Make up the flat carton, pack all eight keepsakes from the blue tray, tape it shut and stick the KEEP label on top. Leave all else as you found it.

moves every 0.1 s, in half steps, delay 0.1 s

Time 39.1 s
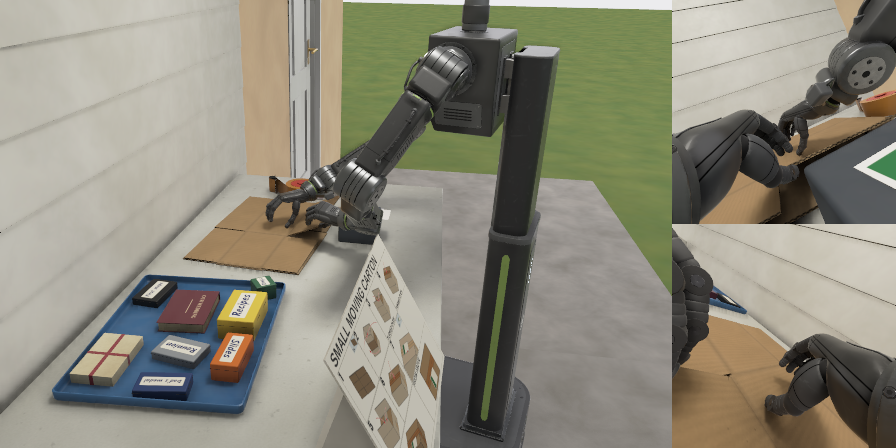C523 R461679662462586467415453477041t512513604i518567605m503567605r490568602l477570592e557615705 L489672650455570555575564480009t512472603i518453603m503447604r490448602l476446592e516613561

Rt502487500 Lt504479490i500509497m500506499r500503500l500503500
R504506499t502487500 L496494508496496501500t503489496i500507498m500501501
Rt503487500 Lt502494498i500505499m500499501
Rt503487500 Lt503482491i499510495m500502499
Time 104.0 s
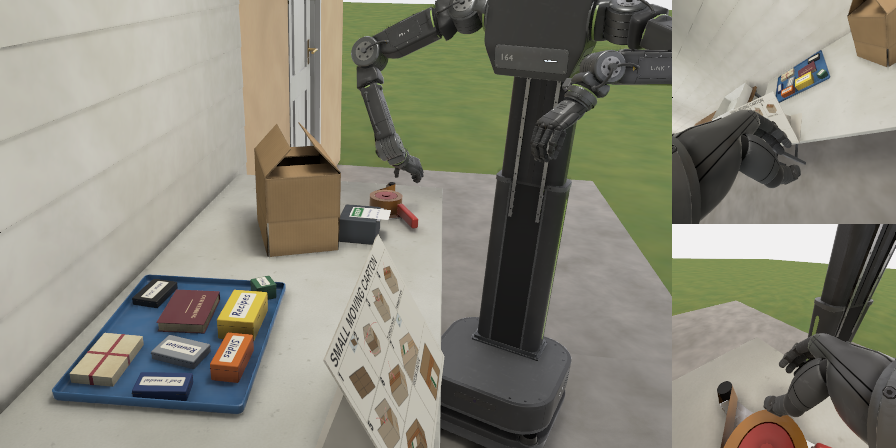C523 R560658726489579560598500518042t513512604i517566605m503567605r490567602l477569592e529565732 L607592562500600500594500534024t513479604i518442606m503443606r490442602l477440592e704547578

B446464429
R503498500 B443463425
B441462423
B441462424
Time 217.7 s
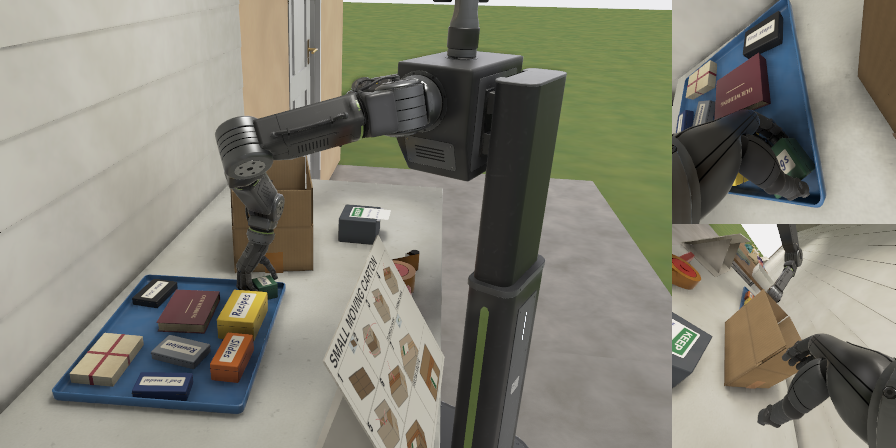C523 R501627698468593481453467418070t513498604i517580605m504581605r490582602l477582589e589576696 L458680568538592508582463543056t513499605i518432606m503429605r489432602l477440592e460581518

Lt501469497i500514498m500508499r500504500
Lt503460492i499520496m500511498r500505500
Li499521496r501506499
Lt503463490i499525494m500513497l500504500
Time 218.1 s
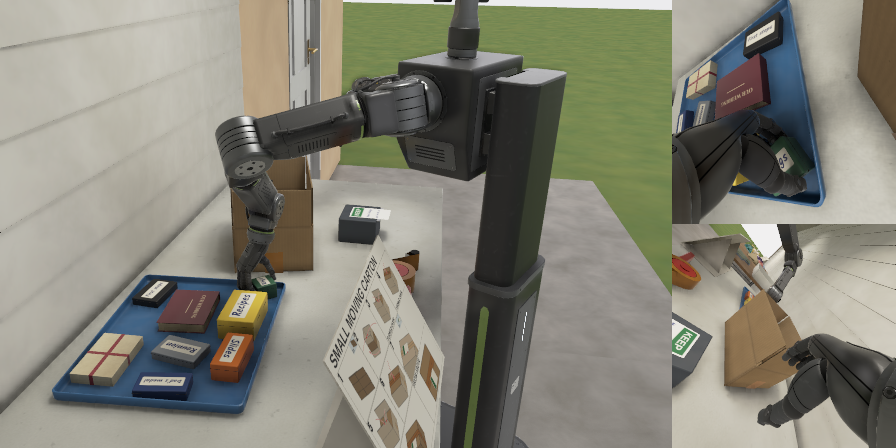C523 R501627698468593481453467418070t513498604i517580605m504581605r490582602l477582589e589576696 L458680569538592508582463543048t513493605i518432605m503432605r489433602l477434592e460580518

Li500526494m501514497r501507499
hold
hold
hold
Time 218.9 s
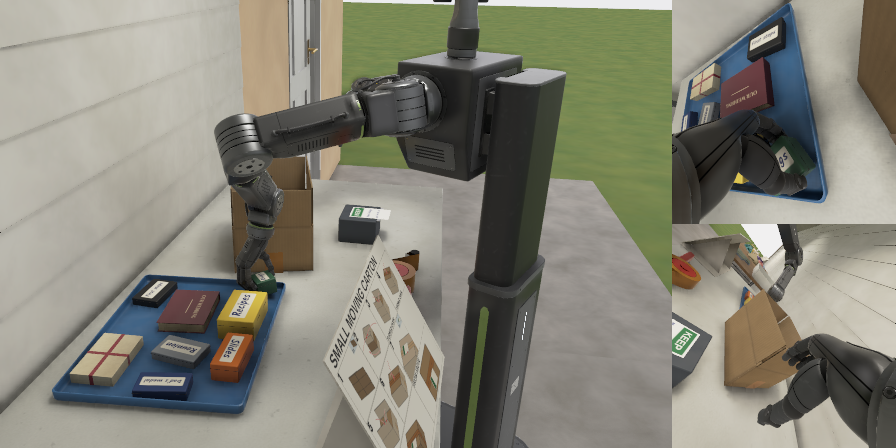C523 R501627698468593481453467418070t513498604i517580605m504581605r490582602l477582589e589576696 L457674569538592507582463543047t514492604i518433605m504433605r490434602l477437592e460577516

L468390503499526498500t500463490r500506499l500502500e502442469
L443384507499544498500
L420384509500560500500
L408384509500568500500
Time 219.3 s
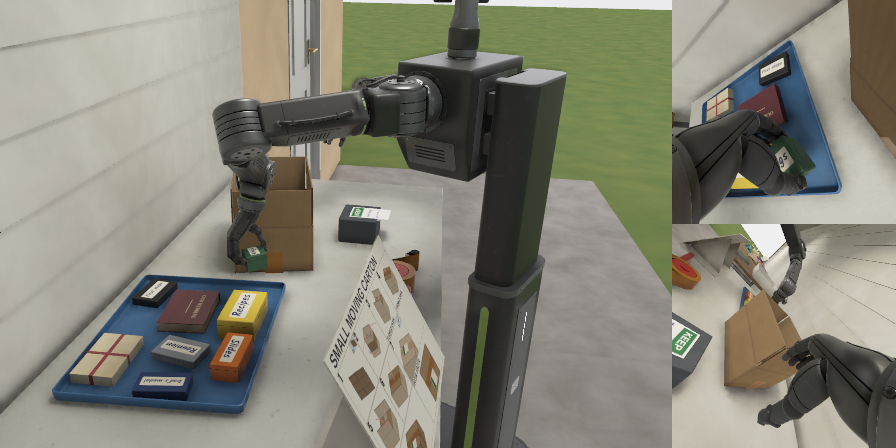C523 R501627697468593481453467418070t513498604i517580605m504581605r490582602l477582589e589576696 L451658569539592501588462529047t514492604i518433605m504433605r490434602l477437592e461570511

L411390513500574500500
L419396514500576500500
L431406518500578500500e502466499
L442414519500578500500e501466502
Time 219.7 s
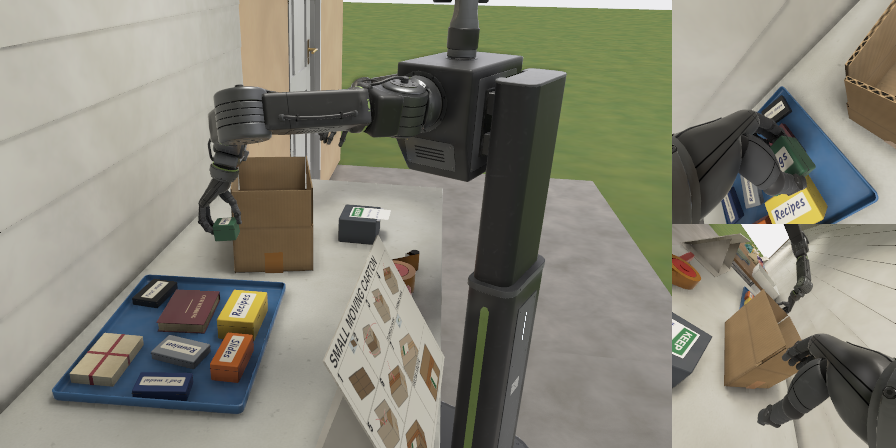C523 R501627697468593481453467418070t513498604i517580605m504581605r490582602l477582589e589576696 L435638571536592483591462486047t514492604i518433605m504433605r490434602l477437592e462562507

L449420522500578503500e499470508
L455424523501578502500e499476508
L461428528501578502500e496476518
L473432537500578500500e493480525
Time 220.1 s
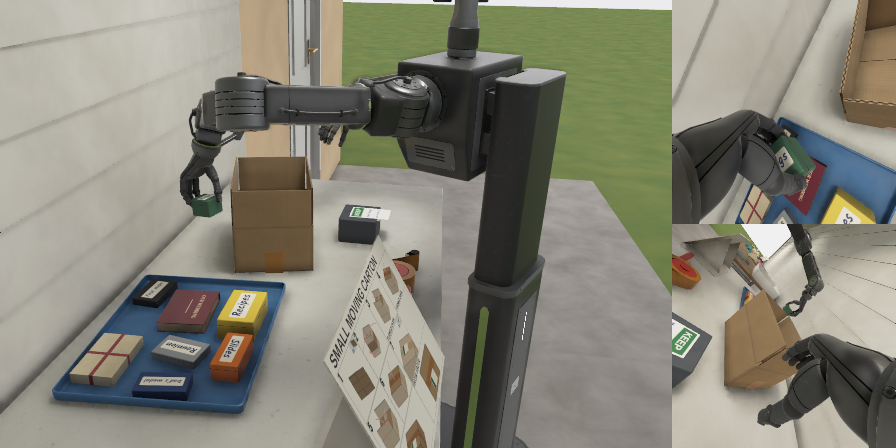C523 R501627698468593481453467418070t513498604i517580605m504581605r490582602l477582589e589576696 L428627574526592471579462452047t514492604i518433605m504433605r490434602l477437592e462558507

L497444561500576500500e487482544
L525458586500570500500e483484559
L554476609500560500500e481486576
L575488621500552500500e482486587
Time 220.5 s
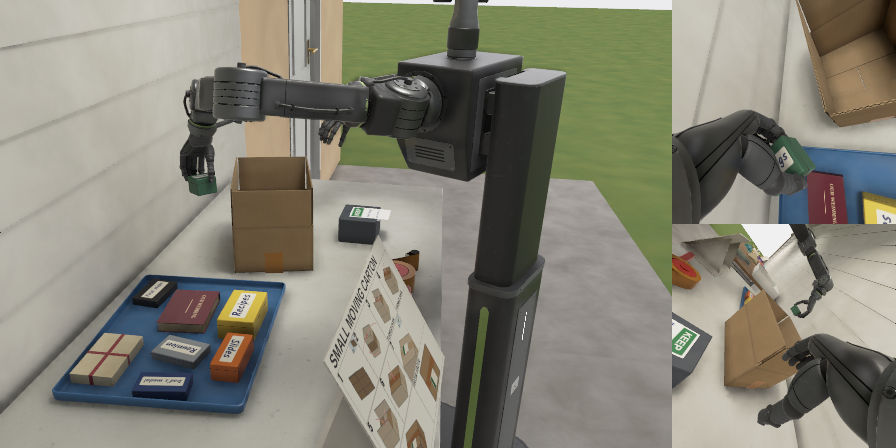C523 R501627697468593481453467418070t513498604i517580605m504581605r490582602l477582589e589576696 L428618587511592462549462422047t514492604i518433605m504433605r490434602l477437592e460554516

L586496626500548500500
L588498629501546502500
L588500629501544502500
L585510621502542499500e497504613
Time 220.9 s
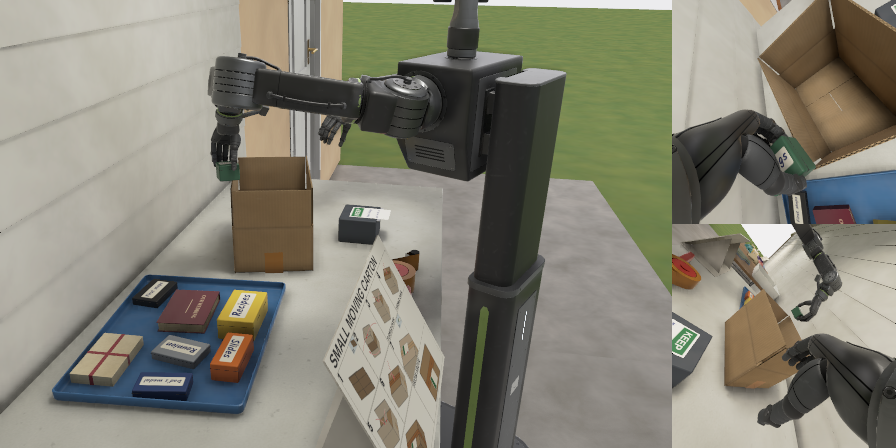C523 R501627698468593481453467418070t513498604i517580605m504581605r490582602l477582589e589576696 L441618608500592460527462411047t514492604i518433605m504433605r490434602l477437592e457553532

L568542594502532499500e501516593
L546578560502522499500t500463491l501502500
L523610528
L509624509
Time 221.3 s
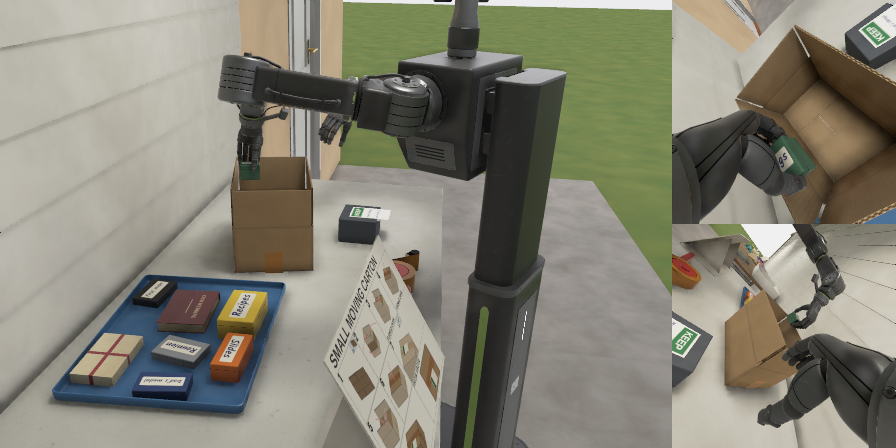C523 R501627698468593481453467418070t513498604i517580605m504581605r490582602l477582589e589576696 L450625621494592461513462409047t513492604i518433605m504433605r490434602l478437592e457555544

L503632498
L501632494e504568522
L501632494e507570527
L501632494e511572529
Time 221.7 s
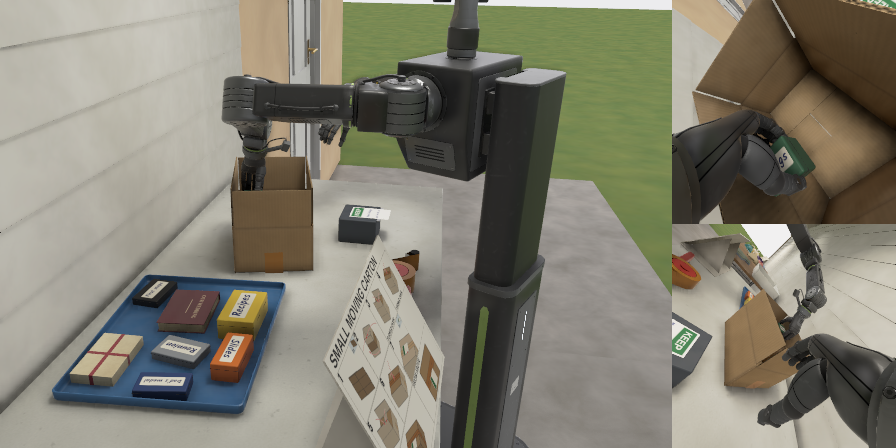C523 R501627698468593481453467418070t513498604i517580605m504581605r490582602l477582589e589576696 L450647622494592461512462408047t513492604i518433605m504433605r490434602l478437592e457566549

L500632493e515576531
L500628493e519576530
L500608493
L500584493
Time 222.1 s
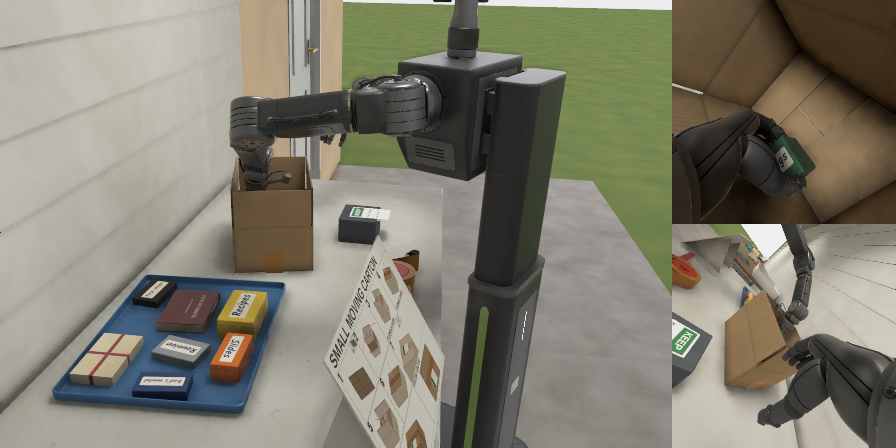C523 R501627698468593481453467418070t513498604i517580605m504581605r490582602l477582589e589576696 L450670622494592461512462408047t513492604i518433605m504433605r490434602l478437592e460580555

L500560493
L501542494
L499524496
hold
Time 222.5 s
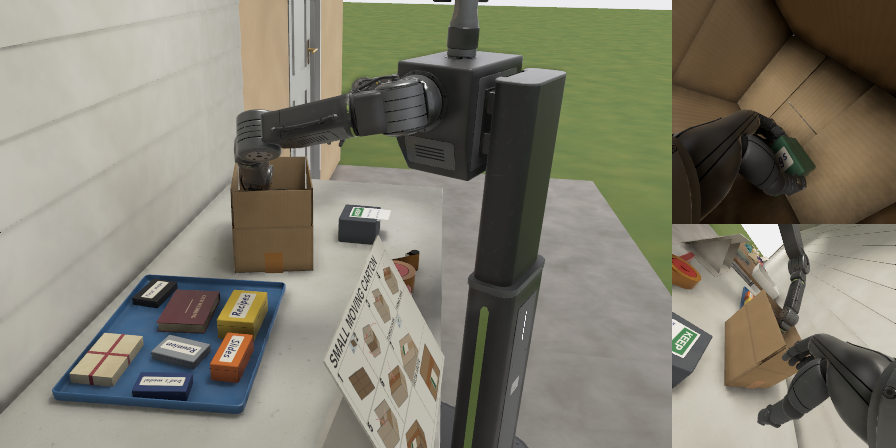C523 R501627698468593481453467418070t513498604i517580605m504581605r490582602l477582589e589576696 L450679622494592461512462408047t513492604i518433605m504433605r490434602l478437592e462586557

hold
hold
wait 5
Lt499480498i499513498m500507499r500503500l500501500
Lt500501500i500501500m500501500r500501500l500500501
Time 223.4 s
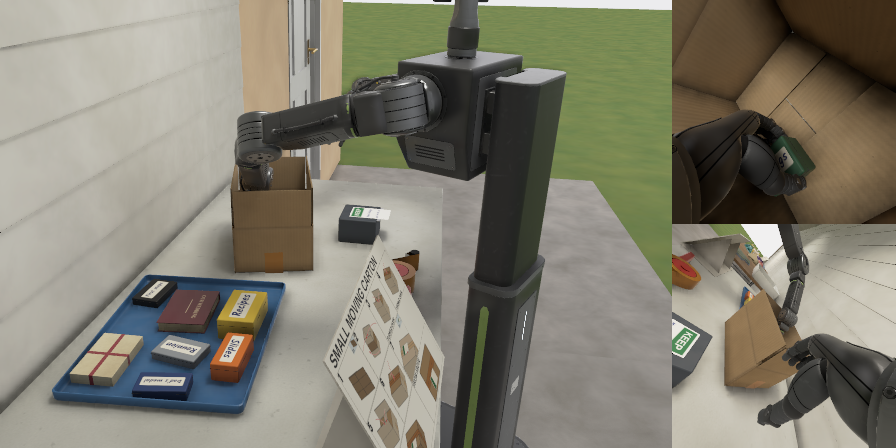C523 R501627698468593481453467418070t513498604i517580605m504581605r490582602l477582589e589576696 L450679622494592461512462408047t513493604i518433605m504433605r489434602l478437592e462586557

Li500499500m500499500r500499500l500499500
Lt500501500i500498500m500498500r500498500l500498500
Lt500501500i500498500m500497500r500497500l500497499
Li500498500m500497500r500497500l500496500
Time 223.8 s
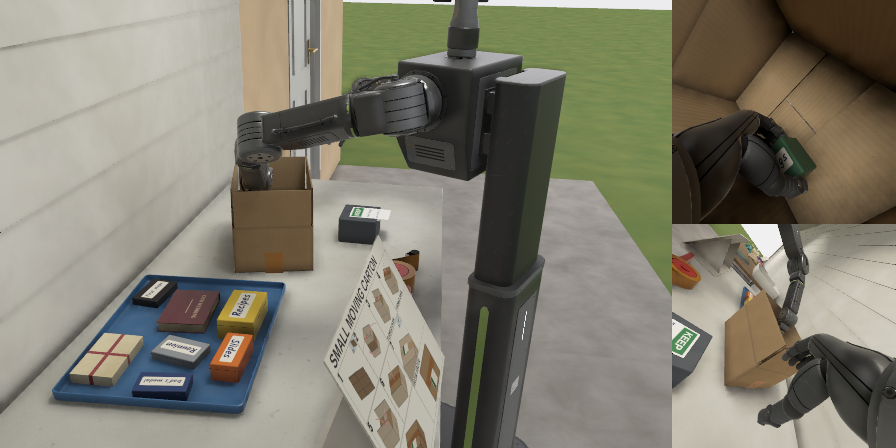C523 R501627698468593481453467418070t513498604i517580605m504581605r490582602l477582589e589576696 L450679622494592461512462408052t513496604i518431605m504431605r489432602l478435592e462586557

Lt500506500i500492500m500492500r500491500l500487499
Lt500505500i500492500m500492500r500490500l499487498
Lt500503500
Ll500497499
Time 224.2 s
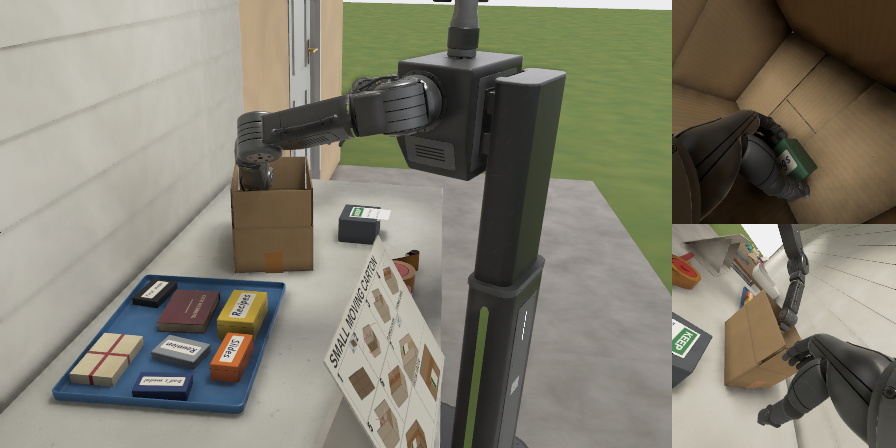C523 R501627698468593481453467418070t513498604i517580605m504581605r490582602l477582589e589576696 L450679622494592461512462408064t513500604i518423605m504423605r489423602l477423591e462586557

L500488497
L499470496501500502500
L499440496
L501412494e481444477
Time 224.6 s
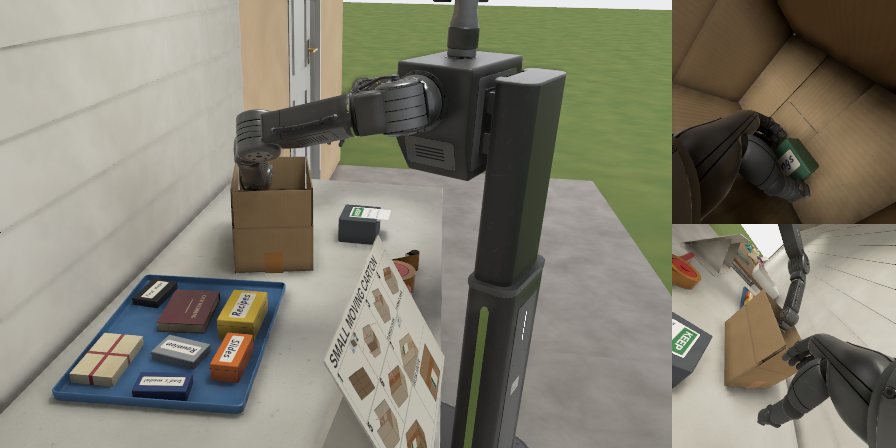C523 R501627698468593481453467419070t513498604i517580605m504581605r490582602l477582589e589576696 L450675621493592462512463408065t513500604i518422605m503422605r489421602l477421590e461583555

L502384496t499499500e480428475
L502364496e481418467
L502350496e485416469
Re494502499 L500342497e489416468
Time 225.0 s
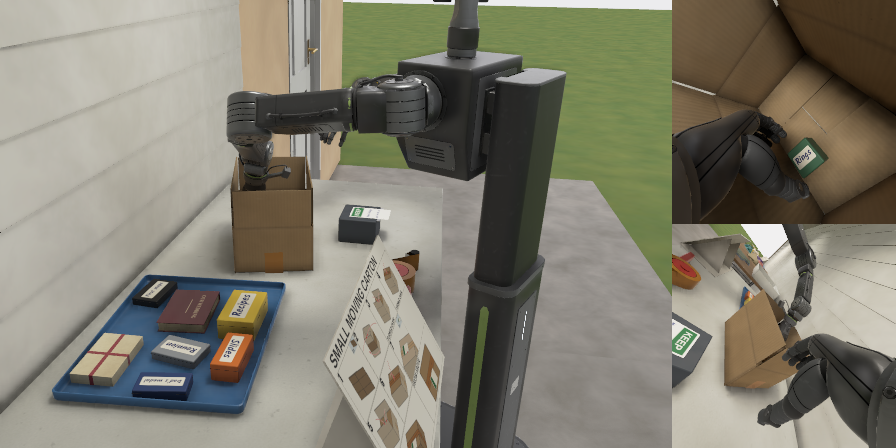C523 R501627698468593481453466419070t513498604i517580605m504581605r490582602l477582589e589576696 L450655621493592462513463408065t512500604i518422605m504422605r489421602l477421590e458571550

L500340497e495420472
L503340498e499422471
L486358481503500498500t500505500i500495500m500495500r500495500l499496498e500436458
L456388453510498497500t500510499i500490499m500489500r500493500l500493497e499460430
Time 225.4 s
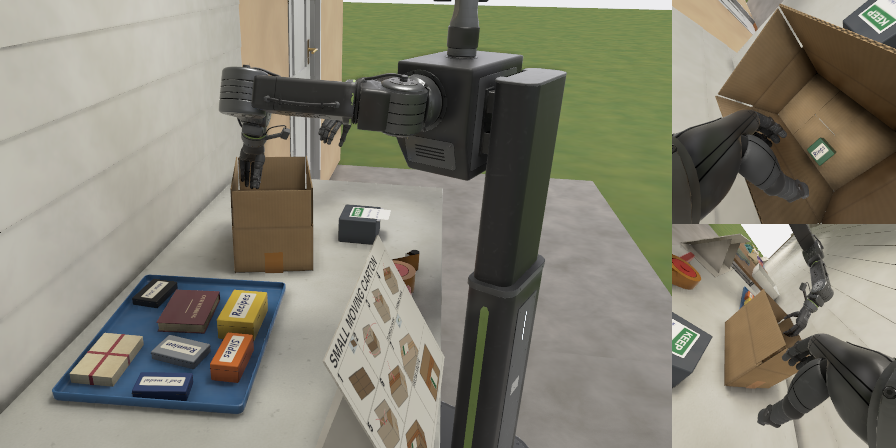C523 R501627698468593481453466419070t513498604i517580605m504581605r490582602l477582589e589576696 L449629621493593463513464408066t512500604i518421605m504421605r489420602l477420590e457558544

L419428422516496496500t501515496i500485496m500485497r500485497l499488493e499488400
L394462397522494496500t501517494i500483493m500483494r500483494l500485490e503508384
L380486385525494497500t501517491i500482490m500484491r500484492l499484488e509524383
L376496380528492497500t497516489i500483488m500486491r500482488l498485487e515528391
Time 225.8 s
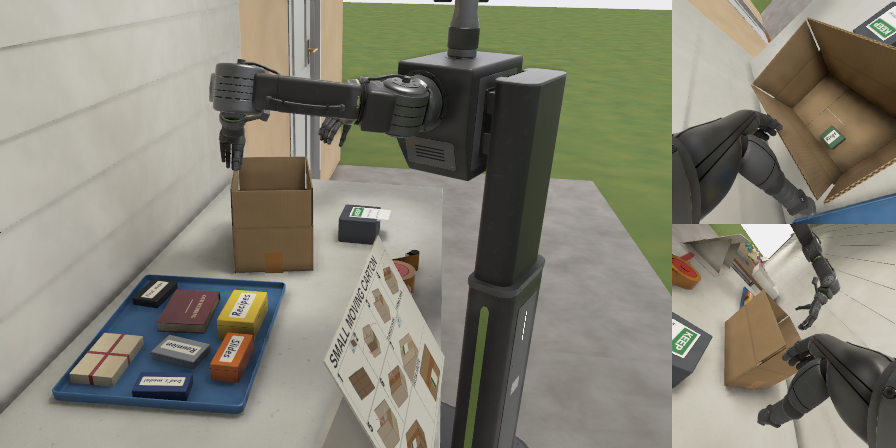C523 R501627698468593481453467419070t513498604i517580605m504581605r490582602l477582589e589576696 L434620607496596473514474404080t513519599i518402599m503402600r489402597l477407582e457557526

L376500380528492497500t498512490m500490492
L376500380528492497500t500507493m500492493
L378504379526492498500m500495496l499496495
L381508376526488498500
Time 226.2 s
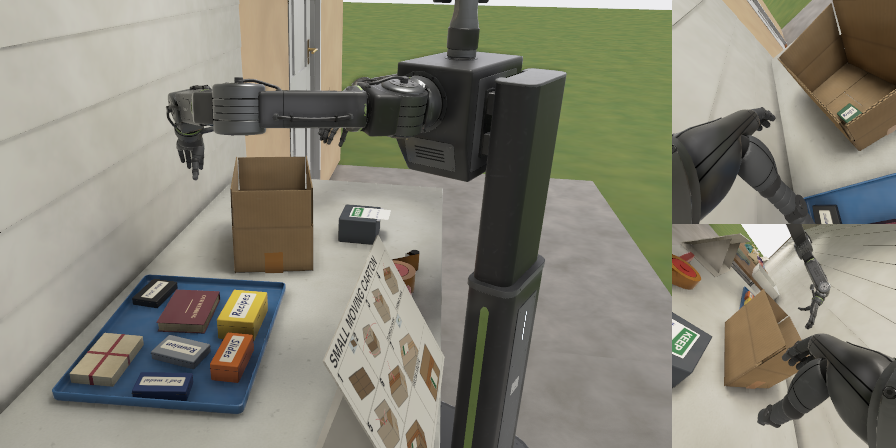C523 R501627697468593481453467418070t513498604i517580605m504581605r490582602l477582589e589577696 L414620588499599489518489402080t512531589i518391590m503390591r489389588l475397572e460563511

L403528373522474499500
L438556370516454501500e528522436
L475582373508434501500
L505600378504422502500
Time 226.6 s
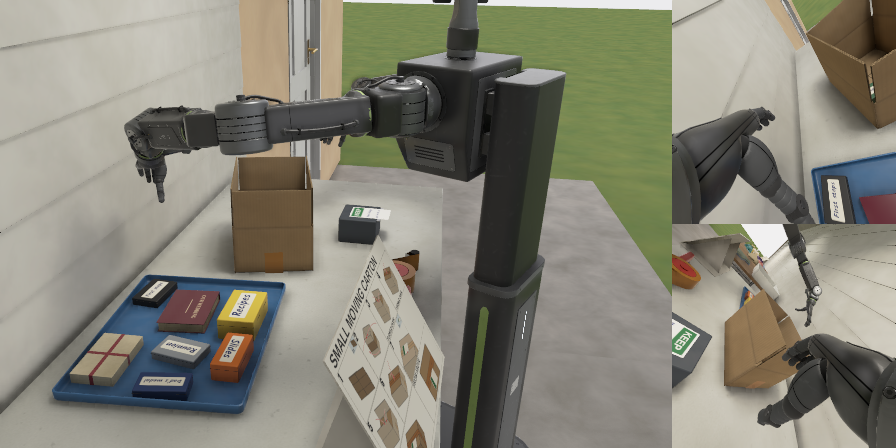C523 R501627697468593481453467418070t513498604i517580605m504581605r490582602l477582589e589577696 L401628567500600499539499408080t513531589i518390590m503389591r489389588l474395570e465567501

L526608392501416502500
L543608410501414502500
L557606432500414500500
L568604451502414499500
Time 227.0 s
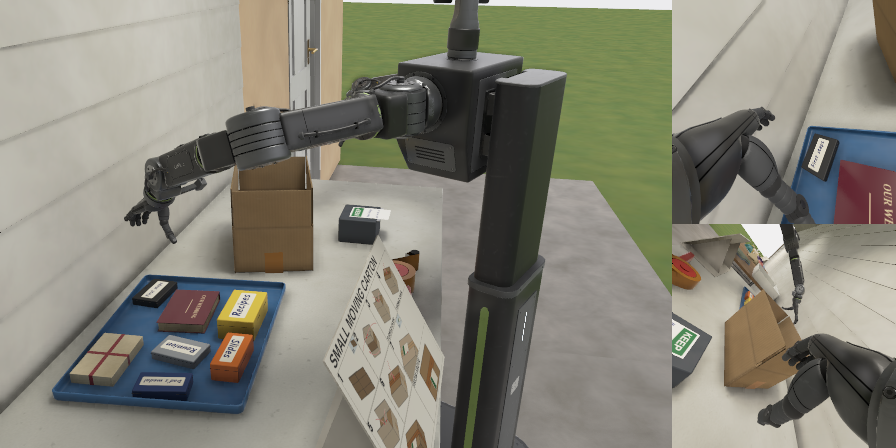C523 R501627697468593481453467418070t513498604i517580605m504581605r490582602l477582589e589577696 L406647551500600499578499437080t513531589i518390590m503389591r489389588l474395570e472569490

L574602462501414502500
L573598467502414503500
L562588473502424503500
L543574481502446503500
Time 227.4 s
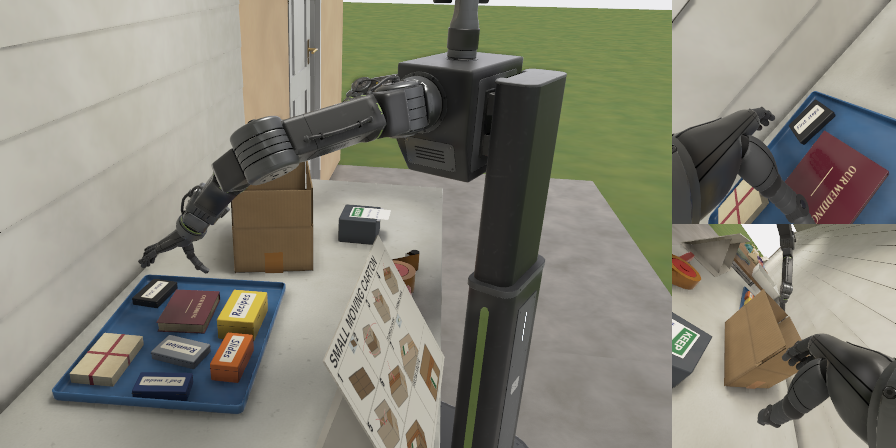C523 R501627697468593481453467418070t513498604i517580605m504581605r490582602l477582589e589577696 L417663545501600500598499480080t513531589i518390590m503389591r489389588l474395570e473574489

L526554488501468502500
hold
L505512496
hold
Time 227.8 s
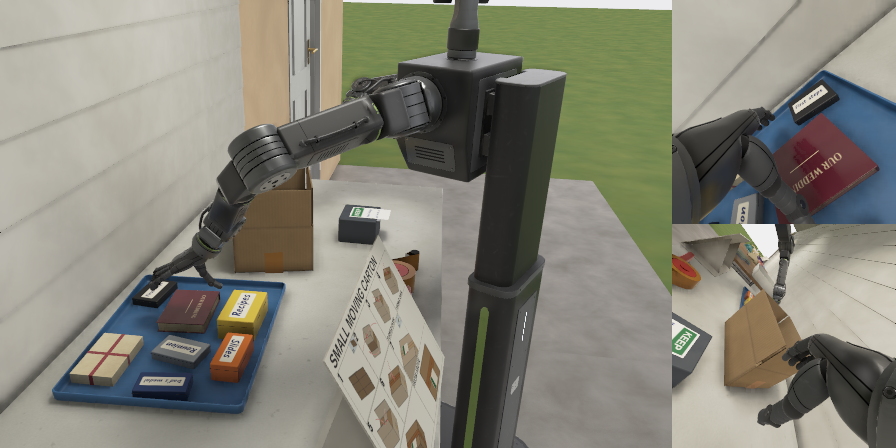C523 R501627697468593481453467418070t513498604i517580605m504581605r490582602l477582589e589577696 L420670543500600501600500494080t513531589i518390590m503389591r489389588l474395570e472577491

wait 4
L501498502
hold
hold
L503498500
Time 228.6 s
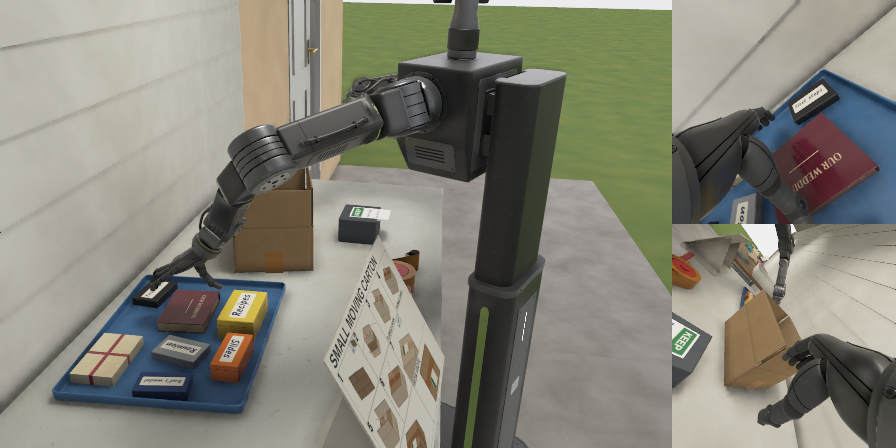C523 R501627697468593481453467418070t513498604i517580605m504581605r490582602l477582589e589577696 L420670543500600500600500494080t513531589i518390590m503389591r489389588l474395570e472577491

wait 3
L503518500
L504538502498498501500
L504558502
L504564502
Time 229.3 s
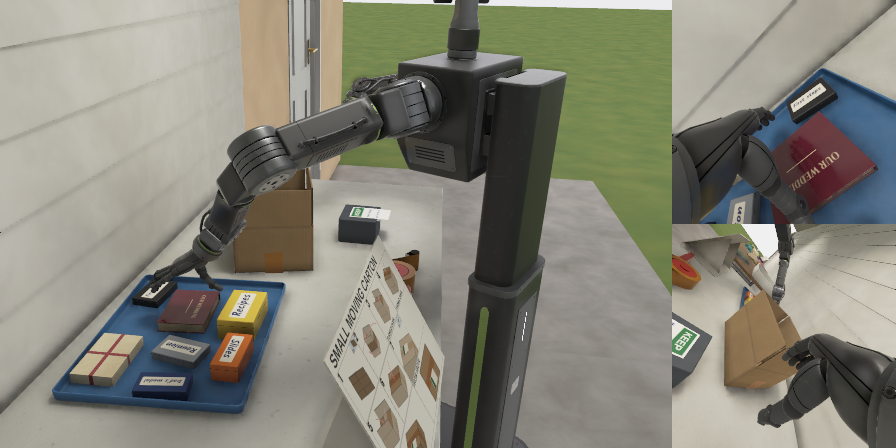C523 R501627697468593481453467418070t513498604i517580605m504581605r490582602l477582589e589577696 L421674544500600500600500495080t513531589i518390590m503389591r489389588l474395570e471580494

L504556502
L503542500
L503524500
hold
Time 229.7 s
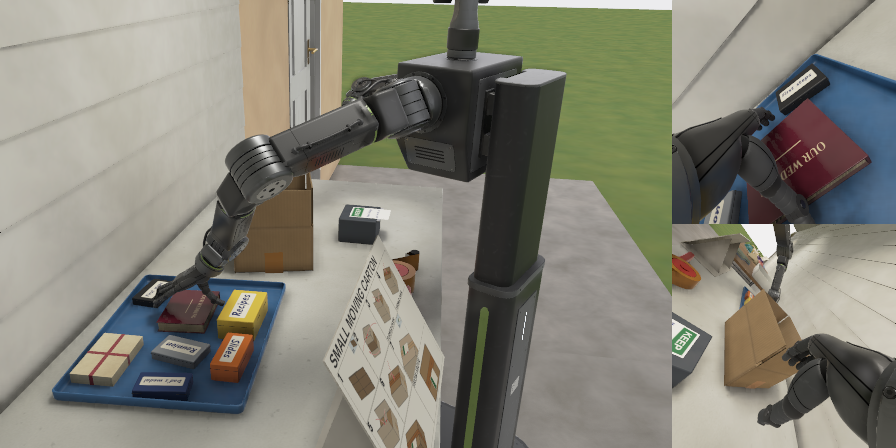C523 R501627697468593481453467418070t513498604i517580605m504581605r490582602l477582589e589577696 L421683544500600500600500495080t513531589i518390590m503389591r489389588l474395570e469585497

hold
Lt500497502i500503502m500503502r500503502l501503503
Lt500495504i500505504m500505504r500505504l501505505
Lt500496504m500505504r500505504l501505505
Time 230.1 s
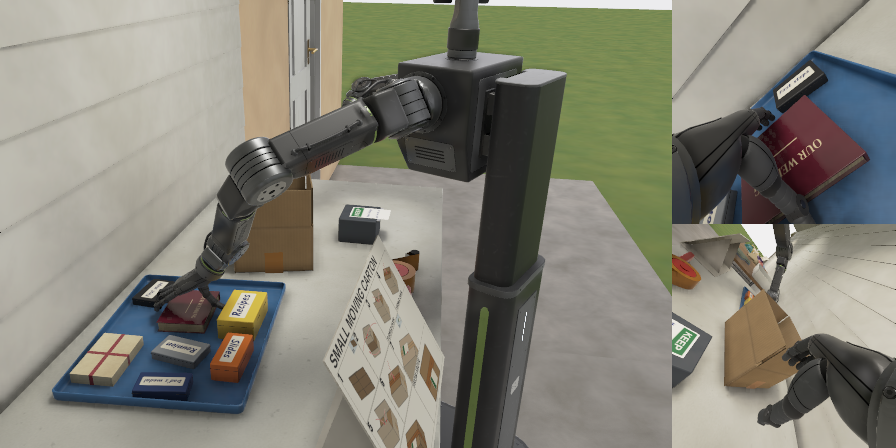C523 R501627697468593481453467418070t513498604i517580605m504581605r490582602l477582589e589577696 L421684544500600500600500495080t513530590i518392591m503391592r489391589l475397573e469585498

Lt500497503i500504503m500505504r500505504l501505505
Li500504504m500505504r500505504l500505504
Lt500498501i500504503m500505503r500505504l500505504
L502498499t500498502i500505504m500505504r500505503l500505504
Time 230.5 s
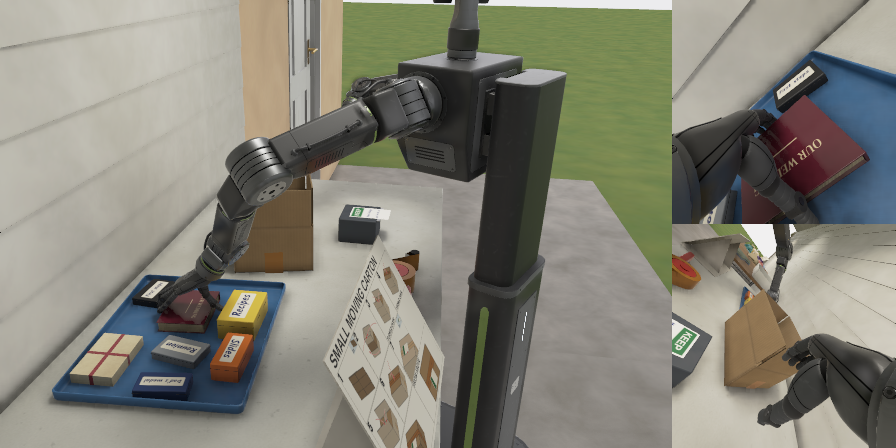C523 R501627697468593481453467418070t513498604i517580605m504581605r490582602l477582589e589577696 L421684544500600500600500495080t513526594i518397596m503397597r489397594l477406581e469585498

Lt500497502i500502501m500505503r500505503l500507505
Lm500504503r500505503l500506504
Lt500497502m500505503r500504503
Lt500496503m500500501r500499500l500504502
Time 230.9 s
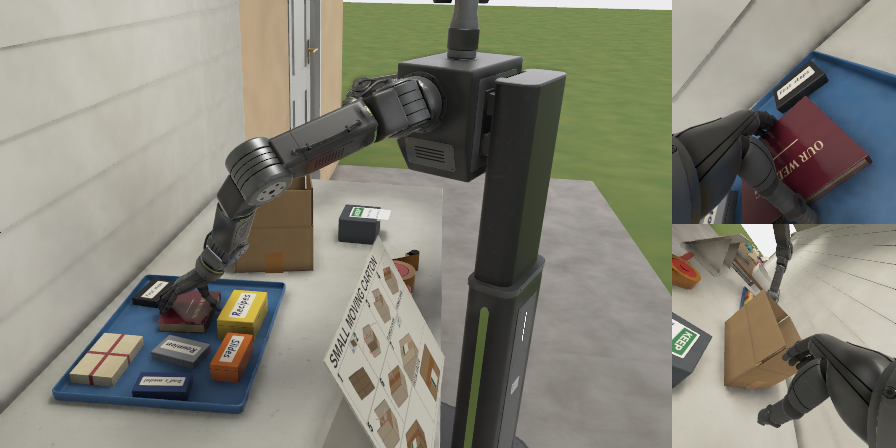C523 R501627697468593481453467418070t513498604i517580605m504581605r490582602l477582589e589577696 L421684544499600500600501495080t513523596i518399597m503402600r489402597l477413586e469585498

Lt500495503m500499499l500504502
Lt500494503i500503502m500503501r500502501l500495497
Lt501482506i499510505m500508502r500504501
Lt502469507i499517506m500512503r500506502l500496497
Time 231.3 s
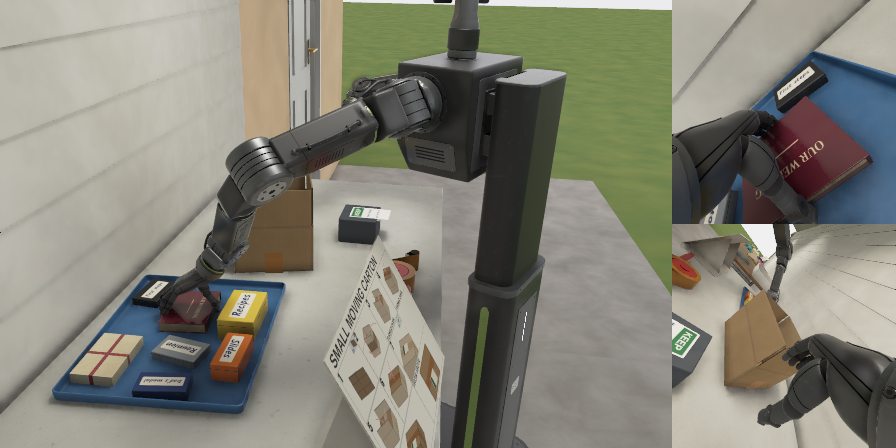C523 R501627697468593481453467418070t513498604i517580605m504581605r490582602l477582589e589577696 L421684544499600500600501495080t513519599i518399597m503402601r489401597l477413586e469585498

Lt502465506i499518505m500512502r500506502
Lt502464506i500520506m500515503r500505502l500501500
Lt501463505l500502501
hold
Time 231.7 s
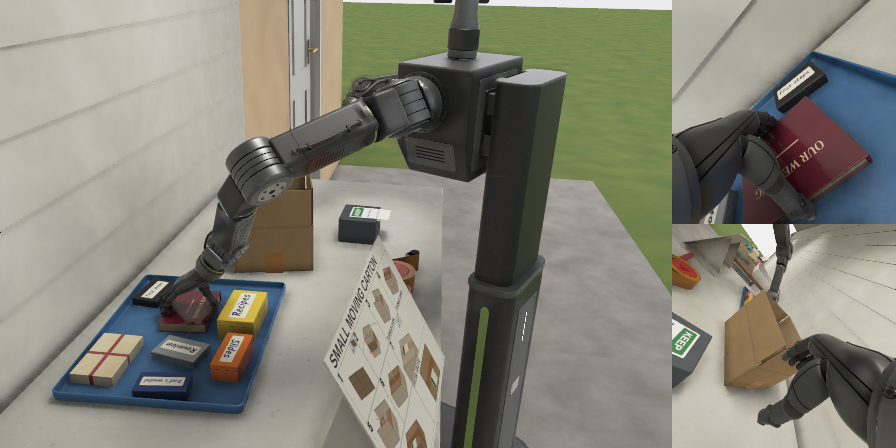C523 R501627697468593481453467418070t513498604i517580605m504581605r490582602l477582589e589577696 L421684544499600500600501495080t513516600i518403599m503404602r489403598l477411584e469585498

hold
L500476500
L500450500
L494416502500504500500
L491394504500512500500t499465504m500516503r501506502
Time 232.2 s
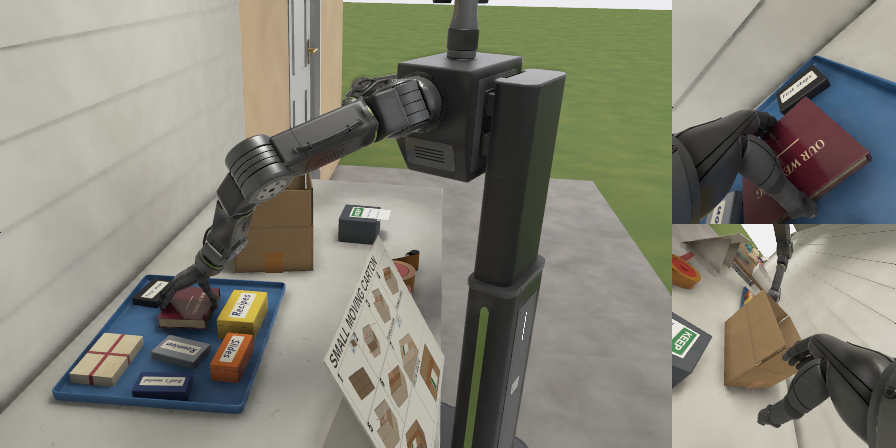C523 R501627697468593481453467418070t513498604i517580605m504581605r490582602l477582589e589577696 L420678544500600500600500495080t514515600i518402599m503403602r489402598l477412585e470582495

L474384512502532499500
L456386522500554497500
L441392528500570497500t497465504
L433396531500578500500e496462498
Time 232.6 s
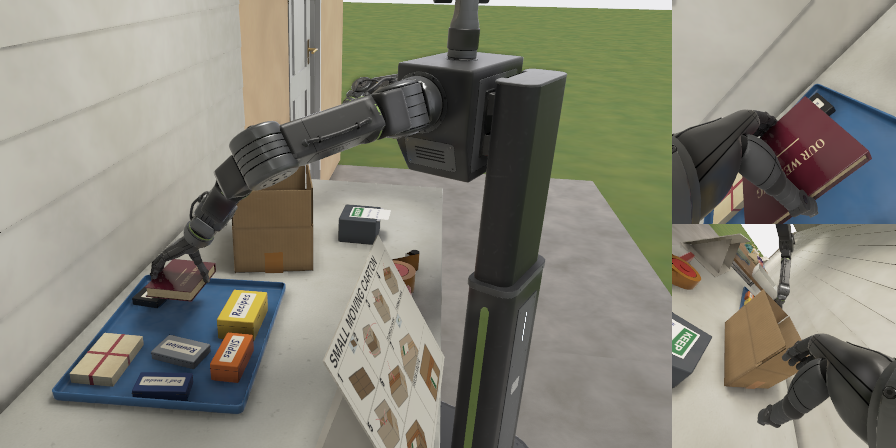C523 R501627697468593481453467418070t513498604i517580605m504581605r490582602l477582589e589577696 L415660547502600499595498470080t515515601i518401598m503402602r489402598l477412585e473574489

L433394536502580503500e487464512
L437392546502582503500t496465504m501517503r501507503
L447388563502582503500
L457388580502582503500
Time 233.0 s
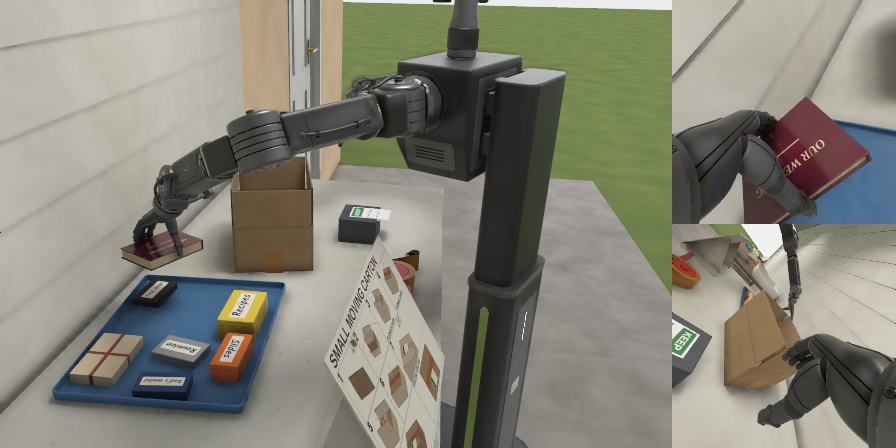C523 R501627697468593481453467418070t513498604i517580605m504581605r490582602l477582589e589576696 L404644554502600498572498431080t513515601i518401599m503402602r490402598l477412585e470569492

L469386597504582502500t497466504r500509503
L481390607504580502500
L507406619503570500500
L537428626503556500500
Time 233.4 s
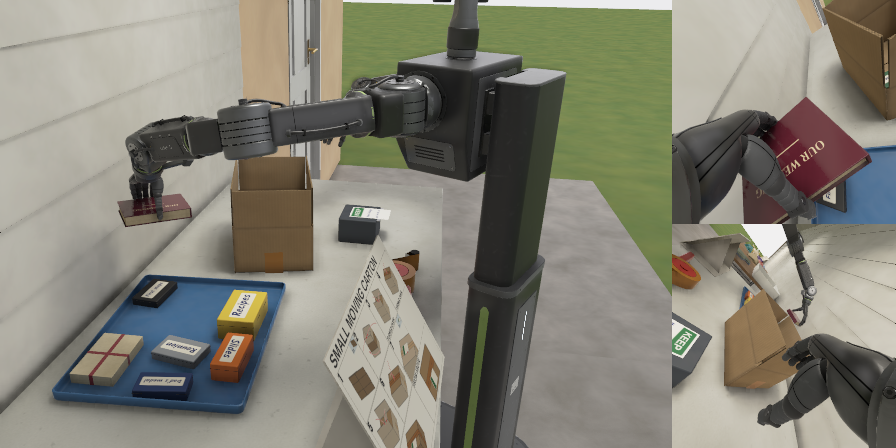C523 R501627697468593481453467418070t513498604i517580605m504581605r490582602l477582589e589576696 L400627571501600499535499406080t512515601i518402599m503403602r489402598l477412585e463567504

L568454628501536502500e475484558
L590476628501520502500e483484544
L600488625500510500500e486482545
L604494624502506499500e486482549
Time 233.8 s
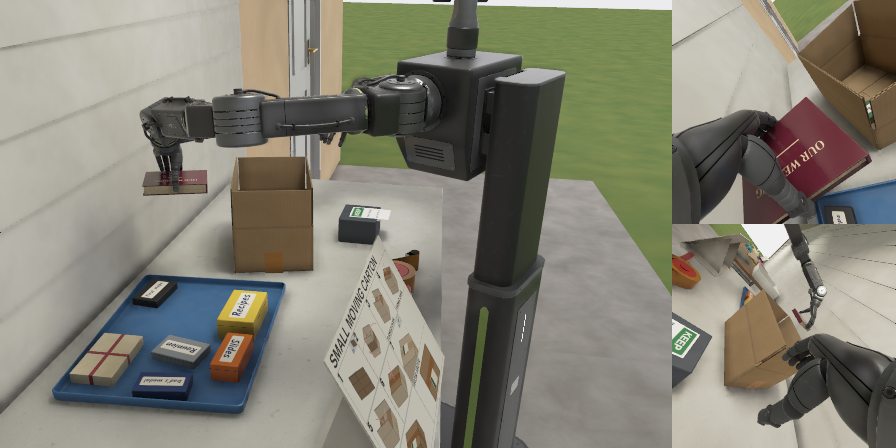C523 R501627697468593481453467418070t513498604i517580605m504581605r490582602l477582589e589576696 L412621592500600499519499402080t512515601i518402599m503403602r489402598l477412585e460565512

L604496624502506499500e485482558
L606498623502506499500e485484568
L606498623502506499500e486484577
L606496623500506500500e487486591
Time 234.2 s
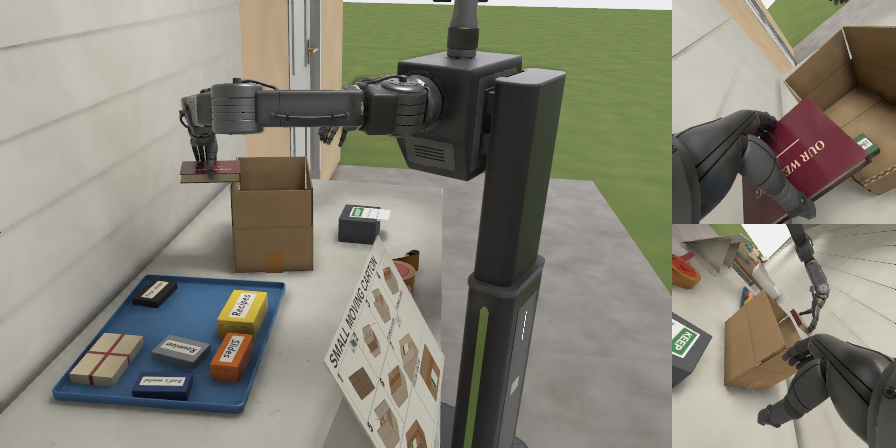C523 R501627698468593481453467418070t513498604i517580605m504581605r490582602l477582589e589577696 L429621613500600499516499401080t512515601i518402599m503403602r489402598l477412585e458562522

L606496623500506500500e491484597
L606496623e496488607
L605496622503506500500e502488609
L601500620503506500500e509494615
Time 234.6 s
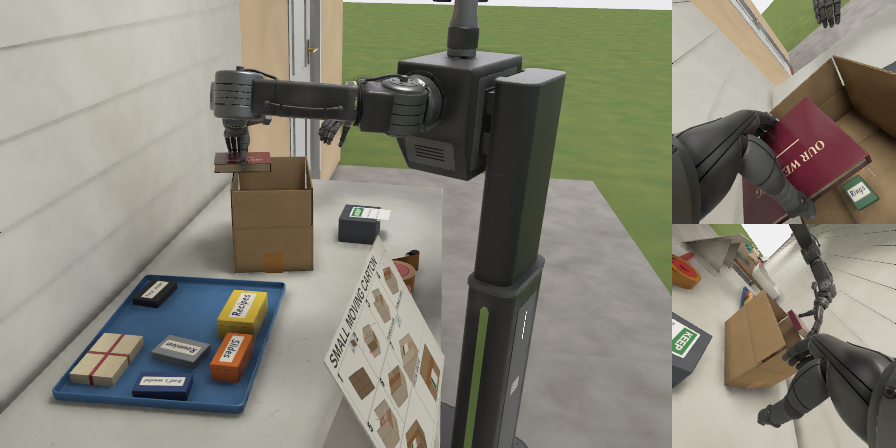C523 R501627698468593481453467418070t513498604i517580605m504581605r490582602l477582589e589576696 L446621634500600499513499401080t512515601i518402599m503403602r489402598l477412585e457559539

L587526600e513506607
L568558577
L542594544
L518616519503502500500t498467504r501510503
